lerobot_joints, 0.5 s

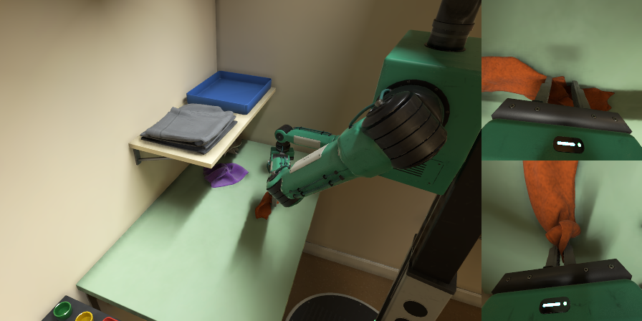R joints 15 11 2 66 10 -82 53, 556 -369 25, 0 0 -100, 85 52 0, 8. L joints 38 -11 -83 46 40 -67 75, 473 -155 17, 1 -2 -100, -17 98 -2, 40. Torso joints 919. Base. Camera 63 836 953, 43 -71 -56, -85 -53 2
{"right_j1.pos": 15.1, "right_j2.pos": 10.9, "right_j3.pos": 1.6, "right_j4.pos": 66.3, "right_j5.pos": 10.3, "right_j6.pos": -81.8, "right_j7.pos": 52.5, "right_grip.pos": 8, "left_j1.pos": 38.4, "left_j2.pos": -11.4, "left_j3.pos": -83.4, "left_j4.pos": 46.4, "left_j5.pos": 40.3, "left_j6.pos": -66.9, "left_j7.pos": 74.6, "left_grip.pos": 36, "t1.pos": 919.4, "forward.pos": 0.0, "left.pos": 0.0, "turn_left.pos": 0.0}

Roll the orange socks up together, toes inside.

{"right_j1.pos": 15.2, "right_j2.pos": 10.9, "right_j3.pos": 1.7, "right_j4.pos": 66.2, "right_j5.pos": 10.2, "right_j6.pos": -81.9, "right_j7.pos": 52.6, "right_grip.pos": 6, "left_j1.pos": 38.2, "left_j2.pos": -12.0, "left_j3.pos": -83.5, "left_j4.pos": 44.5, "left_j5.pos": 40.5, "left_j6.pos": -67.0, "left_j7.pos": 74.1, "left_grip.pos": 29, "t1.pos": 919.0, "forward.pos": 0.0, "left.pos": 0.0, "turn_left.pos": 0.0}
